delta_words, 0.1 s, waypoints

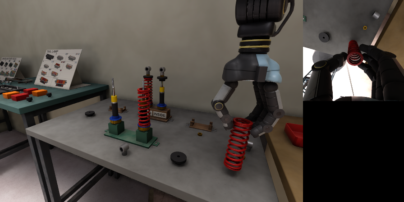R 234 179 374, 1 100 0, 98 -1 -19, 41, tips 0 -29 175, 30 24 177, 0 35 179, -30 25 176. Camera 343, 0 30 95, 100 0 0

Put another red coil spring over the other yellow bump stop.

R left 42 up 40 away 8 tipaway 0 close 14t500508498i500500500m500486497r500499500
